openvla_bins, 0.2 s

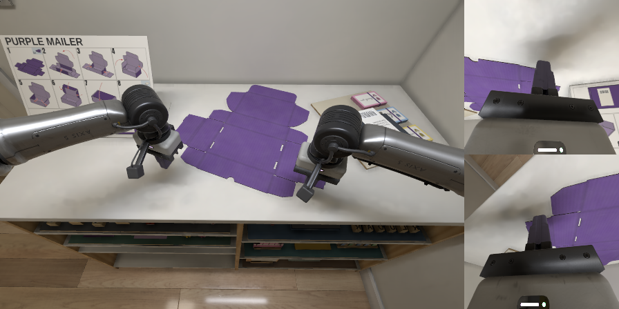R 191 65 516, 0 62 79, -92 -30 24, 0. L -173 16 552, 0 62 79, -92 -30 24, 0. Base. Head 1 52. Camera 523, 0 -61 -79

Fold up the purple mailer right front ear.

128 134 138 128 128 128 0 129 117 149 128 128 128 1 128 128 128 128 128
